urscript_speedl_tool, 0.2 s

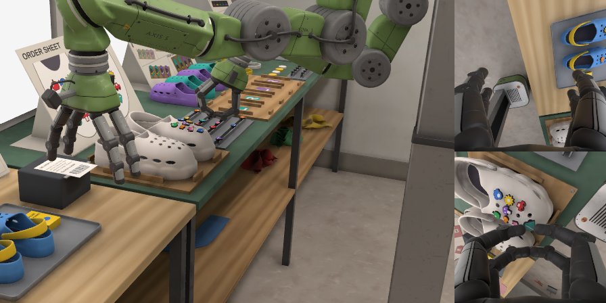R -21 513 1571, -40 90 -16, 91 41 5, 10, tips 18 -13 131, 18 13 131, -18 6 128, -18 -7 128. L -201 399 970, 0 100 0, -83 0 56, 126, tips 18 74 147, 18 -74 147, -18 -74 147, -18 74 147. Base. Camera 626, 2 36 93, 100 -4 0

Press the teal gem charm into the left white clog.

speedl(in_tool([-0.008, -0.001, 0.003, 0.00, 0.00, 0.00]), a=5) # right
rq_move(255) # right
set_thumb([0.000, 0.000, 0.000]) # right
set_index([0.000, 0.000, 0.000]) # right
set_middle([0.000, 0.000, 0.000]) # right
set_ring([0.000, 0.000, 0.000]) # right
speedl(in_tool([0.000, 0.000, 0.000, 0.00, 0.00, 0.00]), a=5) # left
rq_move(0) # left
set_thumb([0.000, 0.000, 0.000]) # left
set_index([0.000, 0.000, 0.000]) # left
set_middle([0.000, 0.000, 0.000]) # left
set_ring([0.000, 0.000, 0.000]) # left
set_base([0.000, 0.000, 0.00])
